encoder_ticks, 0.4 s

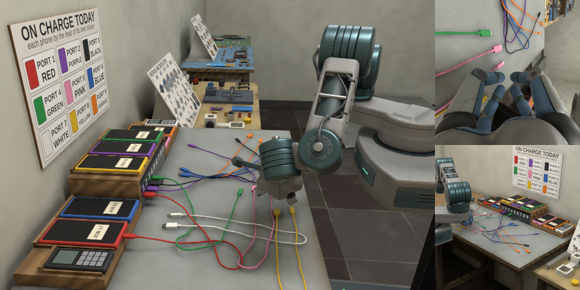R joints 41 -112 65 79 67 79 159, 368 66 60, -8 -77 -63, -84 -29 46, 22, tips 0 -20 157, 21 0 158, 0 21 158, -20 0 158. Torso joints 593. Base. Camera 433 862 530, 11 -90 -42, -99 -12 0
2514,774,2793,2950,2808,2944,3858,22,0,-20,157,21,0,158,0,21,158,-20,0,158,593,0,0,2048

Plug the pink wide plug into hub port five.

2452,884,2786,2962,2824,2906,3814,22,0,-20,157,20,0,158,0,20,158,-20,0,157,593,0,0,2048
